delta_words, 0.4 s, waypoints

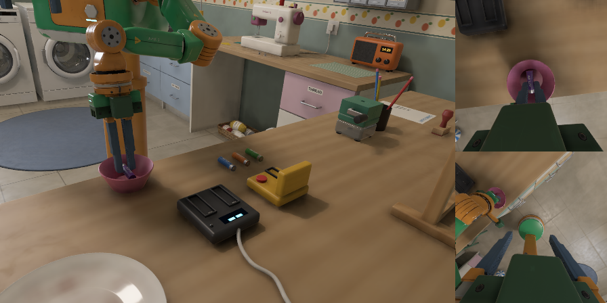R -341 47 605, 0 100 0, -99 0 10, 80. L -172 309 520, 10 99 -12, -81 1 -59, 12. Camera 350, 4 45 89, 100 -8 0

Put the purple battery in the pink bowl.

R right 0 tipaway 0 L down 17 away 1 tipright 1 close 12
